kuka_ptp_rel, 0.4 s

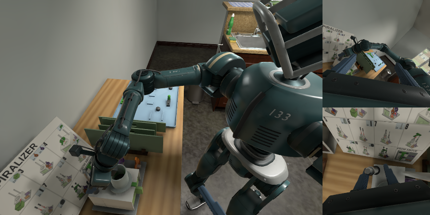R joints 86 23 -88 80 57 -82 -104, 624 -122 173, 49 -15 -86, -28 -96 1, 42. L joints 56 32 -14 88 -59 86 -19, 483 135 423, -7 -99 -10, -91 2 42, 110. Torso joints 459. Base. Camera 537 190 715, -35 -66 -66, -89 46 1

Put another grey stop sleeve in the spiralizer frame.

R: PTP_REL {A1 1.69, A2 0.83, A3 1.03, A4 3.40, A5 1.16, A6 -3.01, A7 1.20}
L: PTP_REL {A1 -0.03, A2 0.02, A3 0.03, A4 0.09, A5 0.01, A6 -0.02, A7 0.04}
